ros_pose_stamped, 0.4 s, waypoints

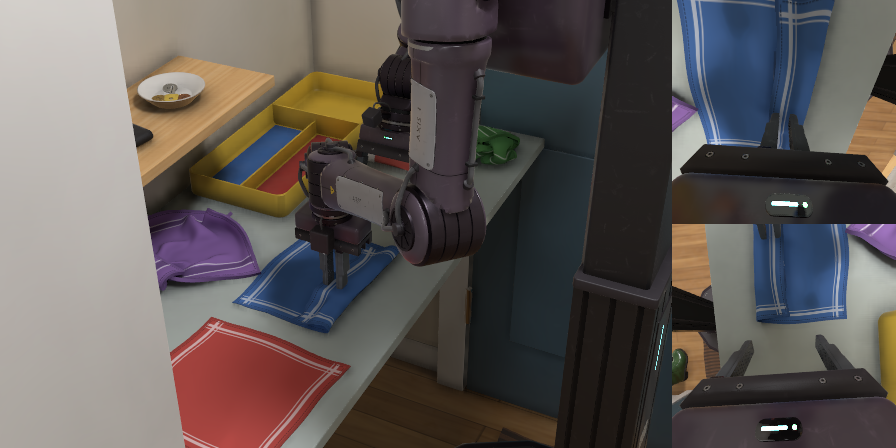R 333 -139 73, 0 37 -93, 100 0 0, 90. L 324 54 36, 0 0 -100, -100 0 0, 13. Base. Camera -323 1167 995, 42 -72 -55, -88 -48 -3
right_pose: {position: {x: 0.3332, y: -0.1394, z: 0.0734}, orientation: {x: -0.695, y: -0.694, z: -0.134, w: 0.135}}
right_gripper: {position: 0.0895}
left_pose: {position: {x: 0.3241, y: 0.0540, z: 0.0364}, orientation: {x: -0.707, y: 0.708, z: 0.000, w: 0.001}}
left_gripper: {position: 0.0133}
base: {forward: 0.0000, left: 0.0000, turn_left: 0.000}

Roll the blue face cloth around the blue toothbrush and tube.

right_pose: {position: {x: 0.3337, y: -0.1394, z: 0.0732}, orientation: {x: -0.695, y: -0.694, z: -0.133, w: 0.136}}
left_pose: {position: {x: 0.3423, y: 0.0547, z: 0.0338}, orientation: {x: -0.707, y: 0.707, z: 0.000, w: 0.001}}
left_gripper: {position: 0.0134}
base: {forward: 0.0000, left: -0.0001, turn_left: 0.000}
